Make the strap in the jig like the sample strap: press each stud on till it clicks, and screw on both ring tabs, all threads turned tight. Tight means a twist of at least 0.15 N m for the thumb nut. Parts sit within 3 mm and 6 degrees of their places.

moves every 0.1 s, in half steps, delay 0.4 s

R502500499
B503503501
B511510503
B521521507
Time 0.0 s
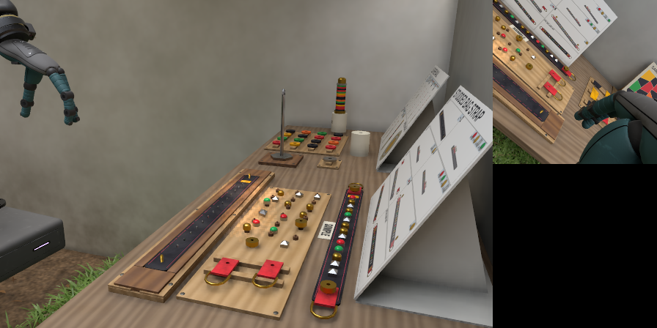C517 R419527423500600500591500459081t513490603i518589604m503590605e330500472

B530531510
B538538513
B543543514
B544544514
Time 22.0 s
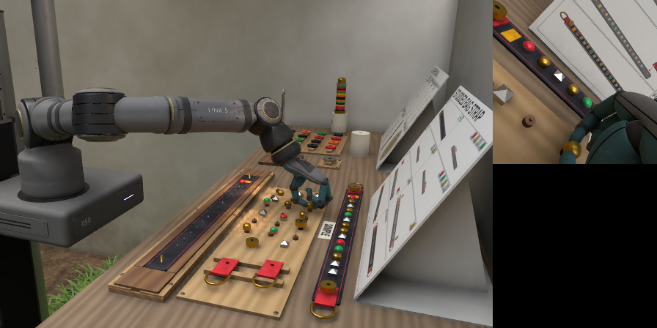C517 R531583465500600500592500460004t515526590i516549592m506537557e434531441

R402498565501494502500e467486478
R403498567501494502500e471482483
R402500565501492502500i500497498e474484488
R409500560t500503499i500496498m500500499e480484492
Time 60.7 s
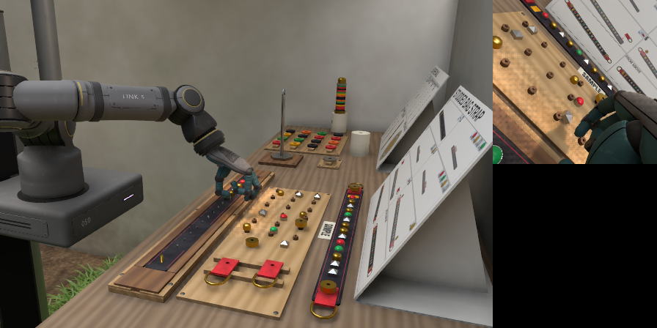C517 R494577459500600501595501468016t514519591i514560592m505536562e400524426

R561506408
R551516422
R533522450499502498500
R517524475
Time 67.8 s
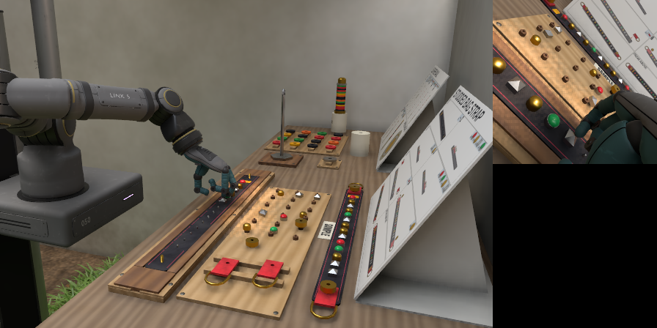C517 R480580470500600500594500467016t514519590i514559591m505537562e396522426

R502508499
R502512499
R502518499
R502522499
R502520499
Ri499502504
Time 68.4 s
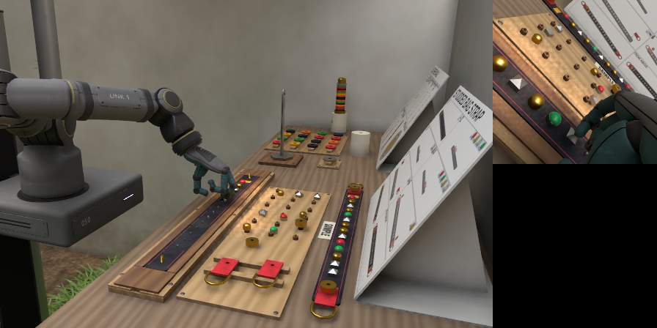C517 R480580470500600500594500467016t514519590i514559591m505537562e396522426

R500516500i499503505
Ri499504506
hold
R498512501i498506507
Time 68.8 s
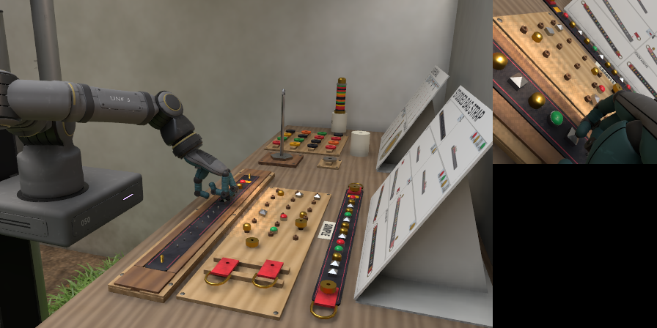C517 R481581470501600500594499467015t514519590i515557588m505537562e396522426

R502498495
R509486484i498507507
R527482452i498507506
R547486417i499508504e487512494
R560490396i501499498e493520492
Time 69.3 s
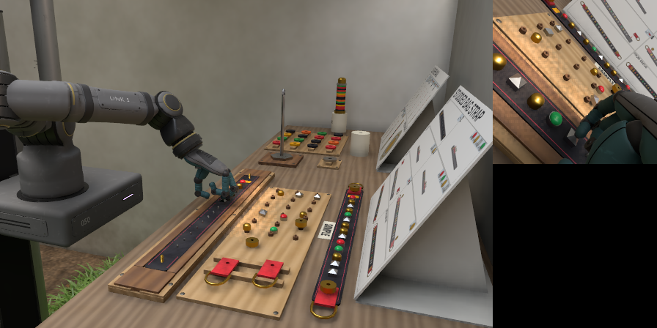C517 R481581470501600500594499467015t514519590i515557589m505537562e396522426

R566496387i501496496e499524492
R564500392
R556502406499498498500
R540506433
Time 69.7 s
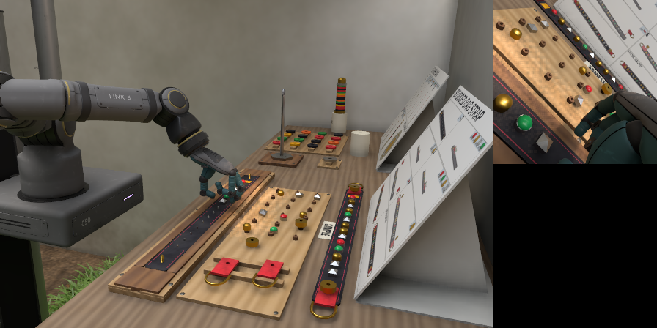C517 R486579461500600500595500467019t514519590i513564596m505537562e395522426

R524510460
R510510481
hold
R501502497
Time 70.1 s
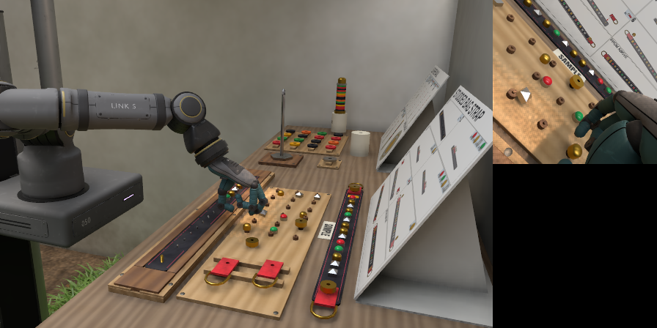C517 R496579444499600500595501468017t514519590i514560592m505537562e396526425

hold
hold
R502514499
R502528499
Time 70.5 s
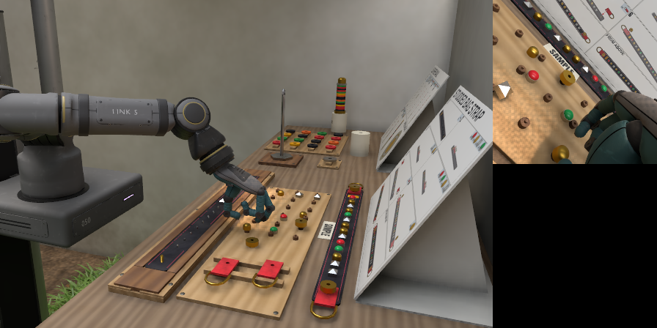C517 R498580440500600500595500468017t514519590i514560592m505537562e396527424

R502528499
R502518499
R500508500
hold
hold
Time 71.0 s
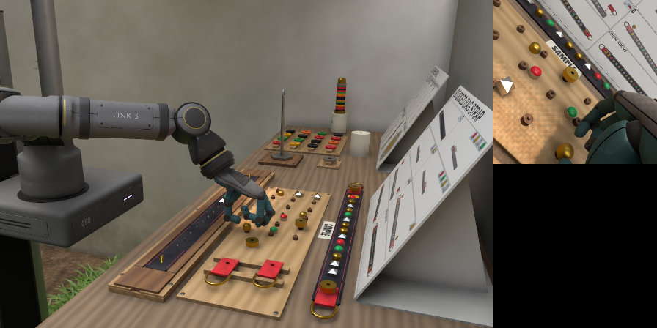C517 R498583440500600500595500468017t514519590i514560592m505537562e397528424

hold
Rt500504500i501495500
hold
Ri501495500
Rt500502500i500495500
Rt500502500i500495500
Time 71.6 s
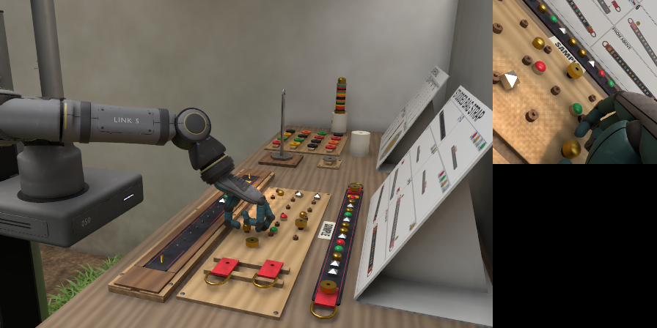C517 R498584440500600500595500468017t514519590i514560592m505537562e397529424

Rt500502500i500495500
Rt501503500i501495500
Rt501504500i501494500
Rt500500499i500498498
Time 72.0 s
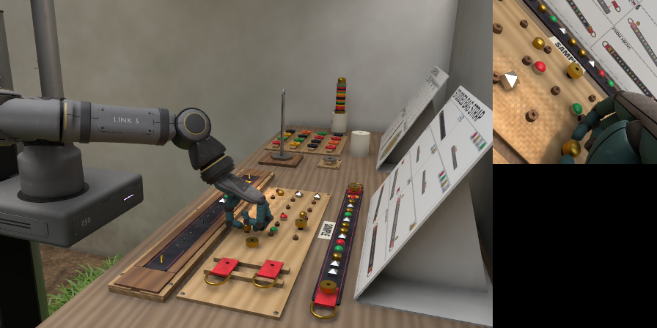C517 R498584440500600500595500468010t514523591i515554592m505537562e397529424

Rt500502498i501497497m500500498
Rm500500497
Rt500505499i500496499
Rm500500497
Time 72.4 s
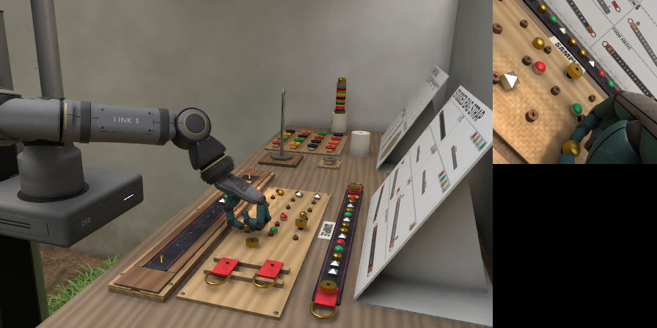C517 R498584440500600500595500468005t515525591i515549593m505537562e397529424

Rt500503499i500496499
R500494500m500500497
R500486500
R493478511e494494500
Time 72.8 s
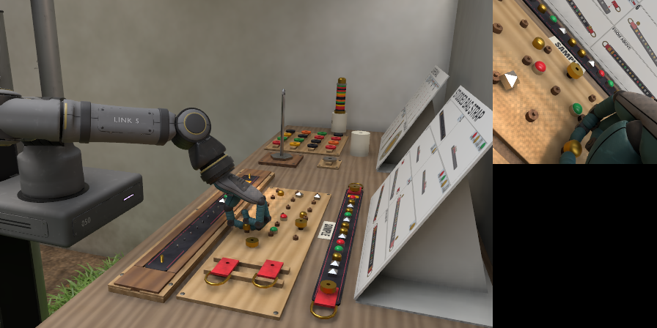C517 R498584440500600500595500468005t515525590i516549591m505537559e397529424

R478474529e487490500
R461478552e479486501
R445486573e475482502
R438494584e475482502
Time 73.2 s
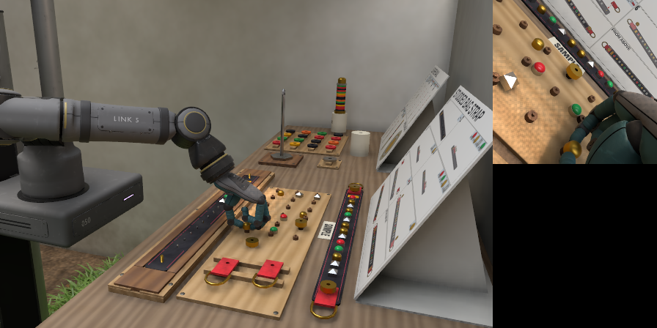C517 R498584440500600500595500468004t514525591i515548592m505537556e397528424

R440498581e482484502
R451502566e491488503
R466504546e494496500
R480504526e496494501
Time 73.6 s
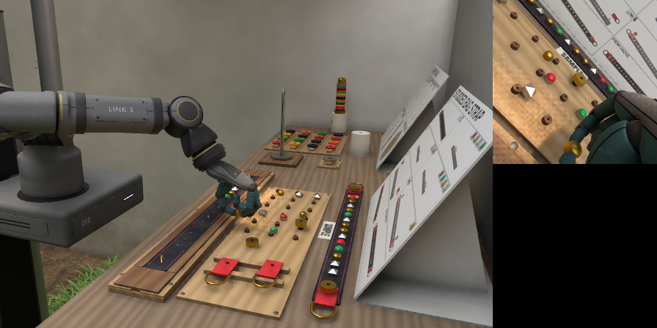C517 R493580447500600500595500468004t514525591i515548592m505537556e394526424

Re501498502
R498500505
hold
hold
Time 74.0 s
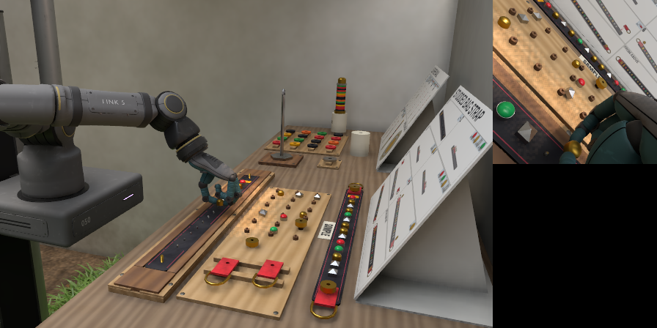C517 R484580459501600500595499468004t514525591i515548592m505537556e391524425

hold
R502504506
R503508509
R503510509
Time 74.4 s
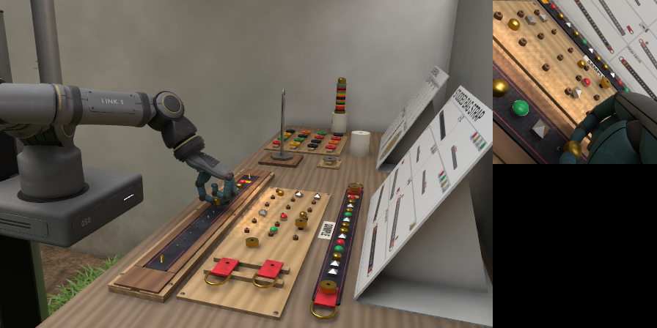C517 R483580461500600500595500468004t514525590i515548592m505537556e391524425

R504510505
R503510501
R502510499
hold
R500504500
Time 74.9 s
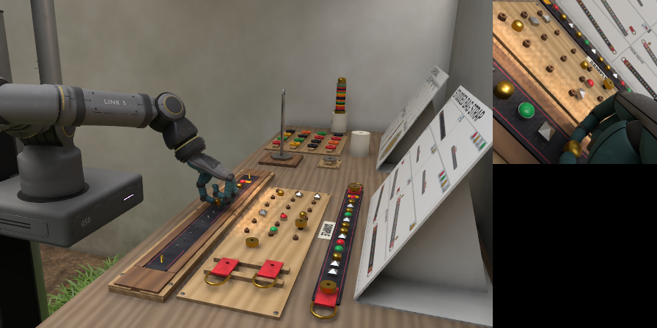C517 R483581462500600500595500468004t514525590i515548592m505537556e393524425

Ri501497498m500501499
Rt500502499
Rm500500501
hold
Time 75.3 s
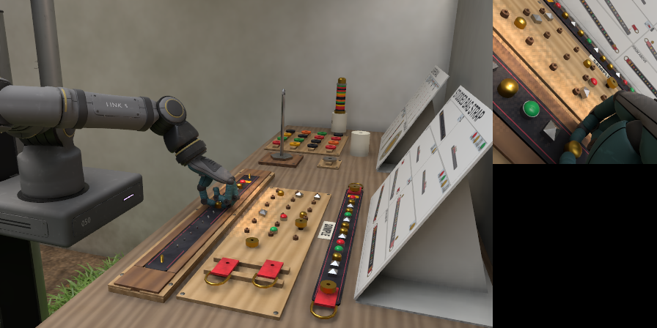C517 R483583463500600500595500468004t514525590i515548592m505537556e393524425

hold
R500498500t500501500i500499500
R500496500t501500500i500499500m500500499
R500492500t500499500i500501500
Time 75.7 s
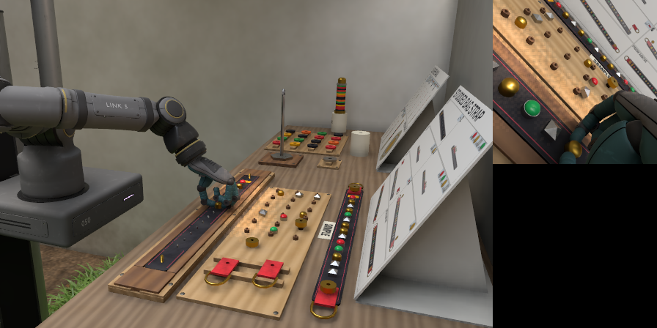C517 R483583463500600500595500468005t514525590i516548592m505537555e393524425

R499490498t500498500i500502500
R500482500t500497500i500502499
R497478499t500497500i500503499
R482482504t499494501i499509500m500500502
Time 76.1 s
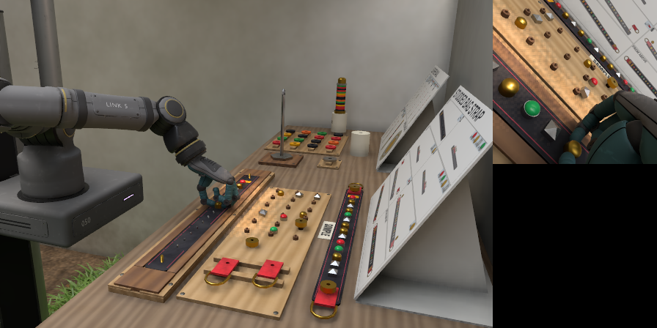C517 R483583463500600500595500468005t515525591i516549592m505537556e393524425

R465492508t499497500m500500504
R467500508m500500505
R480504505i499502500m500500504
R496508501m500500503
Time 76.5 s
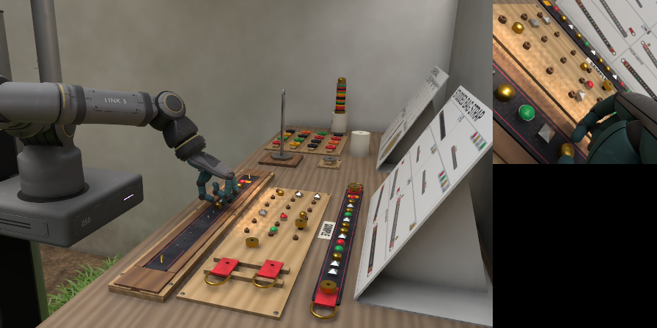C517 R483580463500600500595500468010t515522591i516552591m505537556e393523425

R502514499
R502518499e508512497
R502522499
R502522499
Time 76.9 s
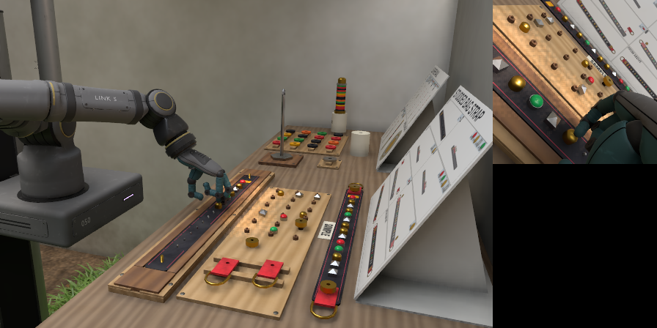C517 R478580464500600500595500468016t514519591i514559592m505537561e388522425

hold
Ri499503504
Ri499504505
Ri498504506
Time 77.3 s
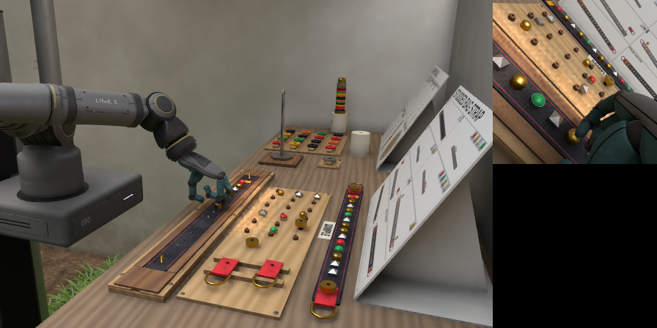C517 R479581464501600500595499468015t514519591i515557589m505537562e389523425

R498512501i498505507
R500498500
R508484499i498506507
R541478496501502504500i498506506
R578478491501504502500i499507504
R605484490501506502500i500499498e592498514
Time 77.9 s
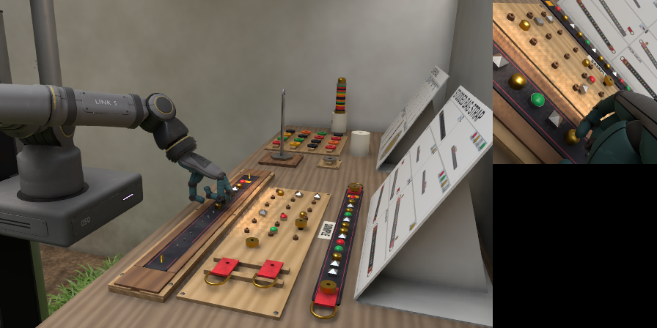C517 R479581464502600500595498468015t514519591i515557589m505537562e389524425

R615492489500506500500i501497496e600506519
R619496487500506500500i501496496e600512524
R621500487499506498500e598512531
R621500487499508498500e596516536
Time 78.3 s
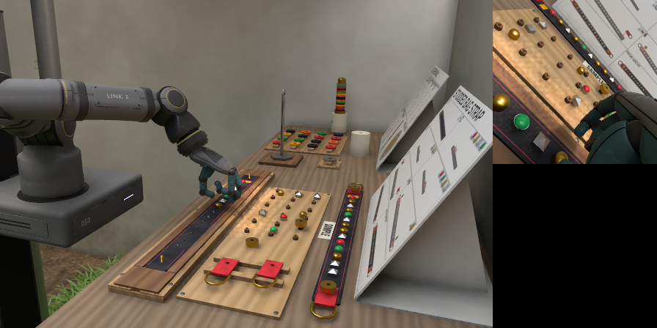C517 R486578463500600500594500467018t514519591i513564596m505537562e394522426

R619502489e593522541
R607508490499506498500
R590516491499504498500
R559522494499504498500
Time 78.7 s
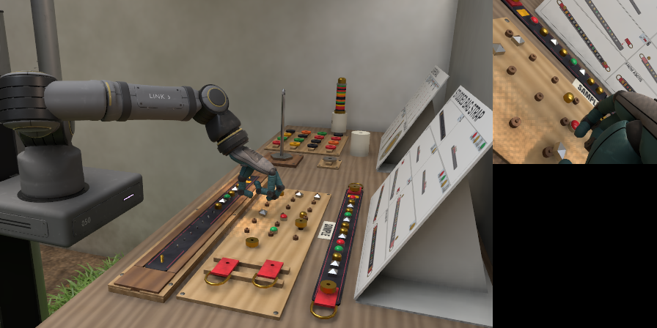C517 R506577460499600500593501463016t514519591i514559592m505537562e410523429

R530524496
R510518499
hold
hold
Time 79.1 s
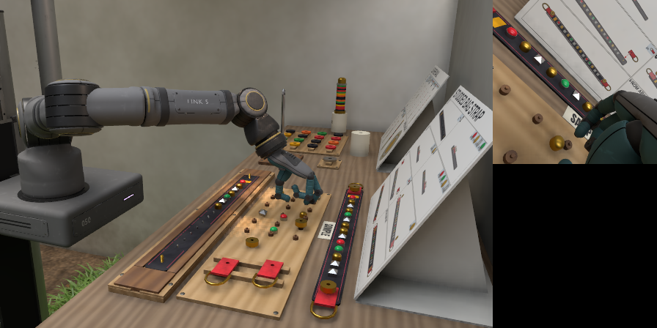C517 R524579458499600501592501460016t514519591i514559592m505537562e425527435

hold
hold
R499512498t501504500i501495500
R499524498
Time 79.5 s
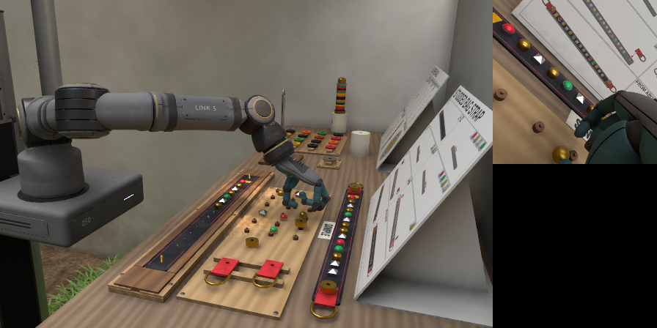C517 R526582458500600500592500460016t514519591i514559592m505537562e428529437

R499526498i501495500
R499518498t500503500i500495500
Ri500495500
Rt500502500i500495500
R500502500t500503499i501495500
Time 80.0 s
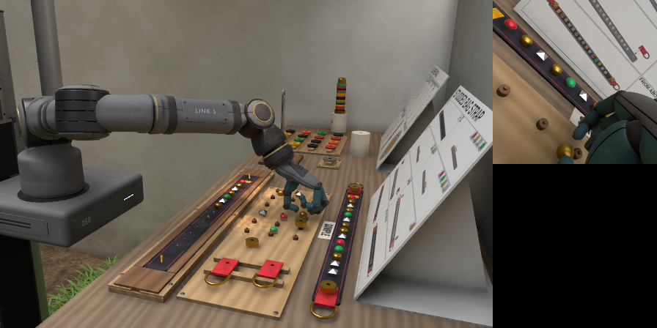C517 R526584458500600500591500460011t514522591i515555592m505537562e428529437

R500500500t500499500i500499500
R500494500t500501499i500498499m500500499
R496484499t500503498m500500497
R480470499500498500500t501504498i501497498e483490489
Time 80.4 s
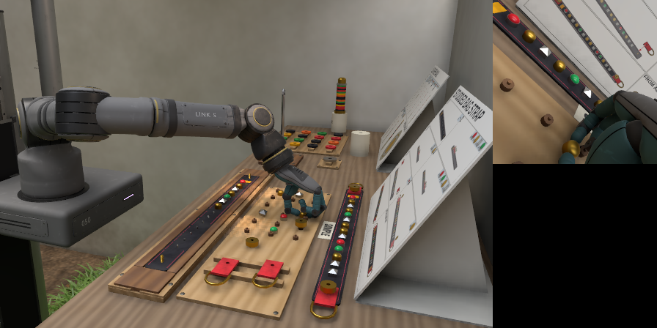C517 R526586458500600500592500460006t515525591i515550592m505537562e428530437

R458462496i501496499m500500497e464486477
R427470492500496500500m500500497
R403482490500494500500
R388494489500494500500i500496498m500500497
R381498489501494502500e396484458
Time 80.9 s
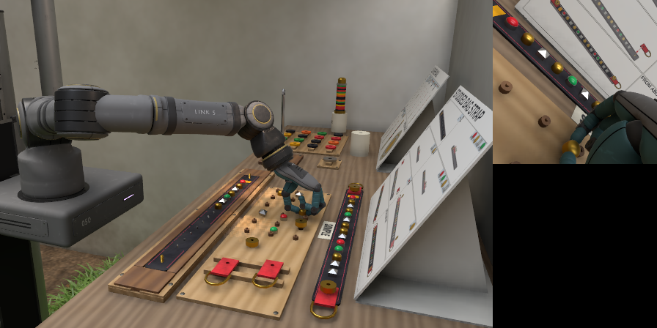C517 R525584458500600500592500460005t515526590i515549591m505537560e428529436

R379500488501494502500e390488465
R381500487501494502500e388494472
R390500490501494502500e393496481
R404500492501494502500
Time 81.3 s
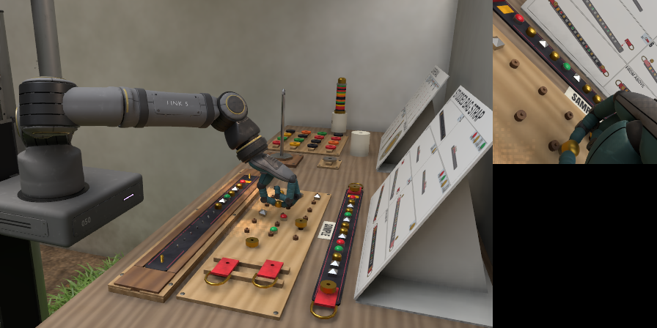C517 R511580457501600500593499463004t515526590i515549592m505537556e415525430

R428504494
R454504495
R476504498501498502500
hold
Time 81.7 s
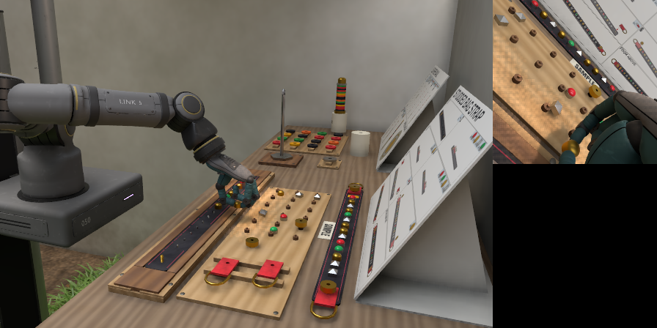C517 R491580455501600500594499466004t515526590i515549592m506537555e396524425

hold
hold
hold
R504504505t499502500
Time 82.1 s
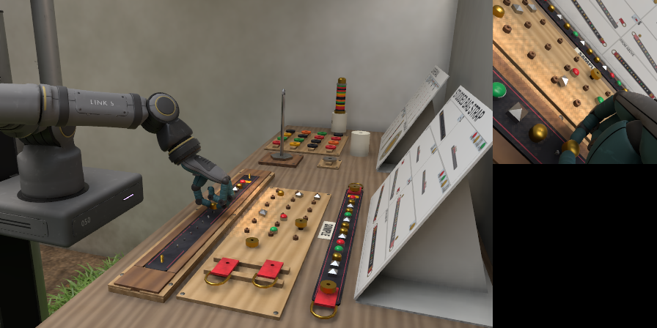C517 R481580455500600500595500468004t515526590i515549592m506537555e386524425

R505506509
R505508507
R503508503
R500510500
R500510500
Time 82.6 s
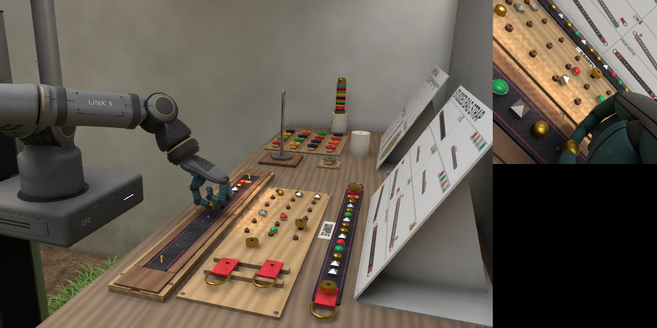C517 R481580455500600500595500468004t515526590i515549592m506537555e386524425

R500508500
hold
hold
hold
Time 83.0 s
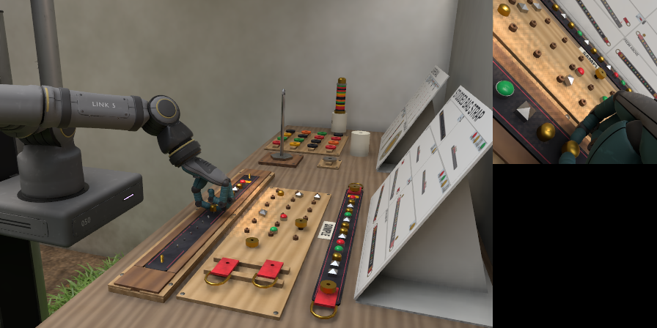C517 R481582456500600500595500468005t514525591i515549592m506537555e387524425

hold
hold
R502502499
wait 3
R500500500t500501499i500498499
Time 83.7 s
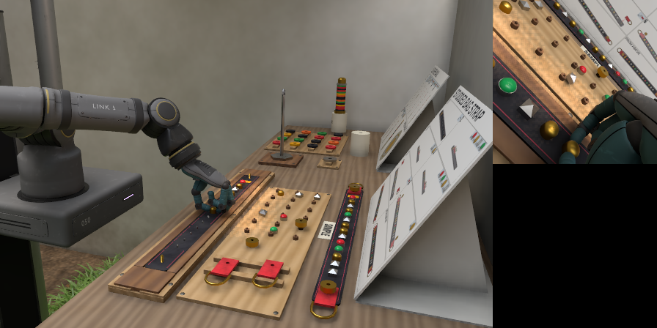C517 R481583456500600500595500468005t514525591i515548592m506537555e387524425

R500498500t500501500i500499500
R500494500t500499500i500501500
R500490500t500498500i500502500
R500484500t500497500i500502500
R498480501t500497500i500503499
R480484505t499494500i499509500m500500503
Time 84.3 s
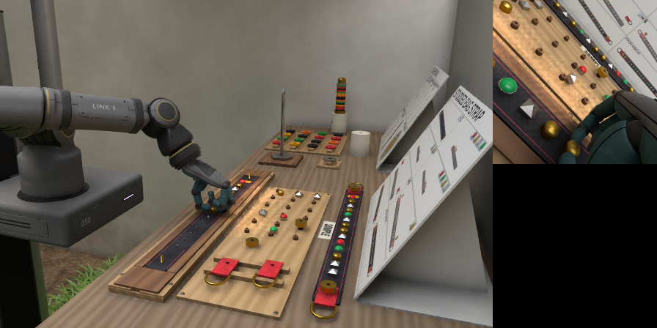C517 R481583456500600500595500468005t514525591i515549592m506537555e387524425

R465492510t500497500i499508500m500500505e468500501
R467500510m500500505
R480504505m500500504
R496508501
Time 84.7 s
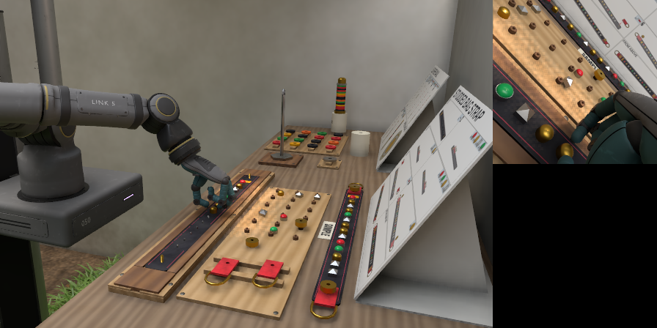C517 R481580456500600500595500468010t514521591i515552591m506537555e387523425

R500514500m500500502
R502518499
R502524499
R502522499
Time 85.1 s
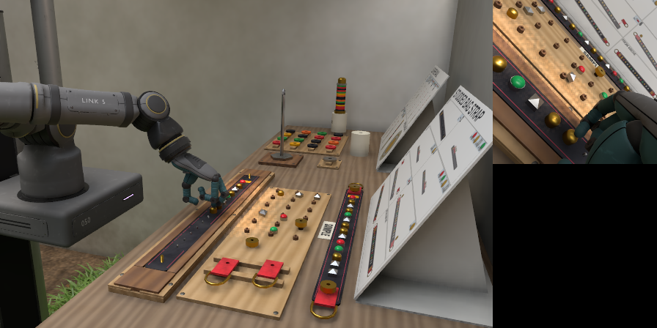C517 R476580458500600500595500468016t514519591i514559592m505537561e383523425

Ri499502503
Ri499503505
Ri499504506
hold
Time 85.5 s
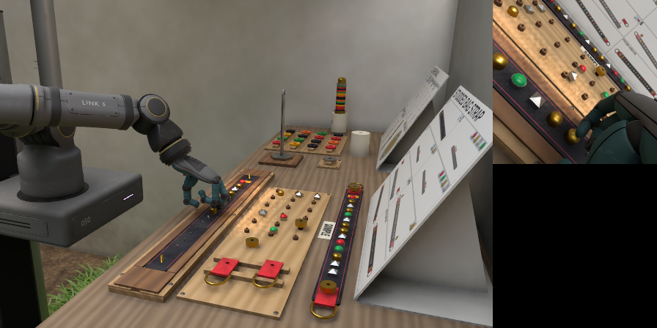C517 R477581458501600500595499468016t514519591i515558588m505537562e383523425

R501512502i498505507
R503498503i498506507
R511482507501502504500i498506508
R543478521501508504500i498507507
R580480535501516502500e608482510
R609486548499520503500i501499498e644484523
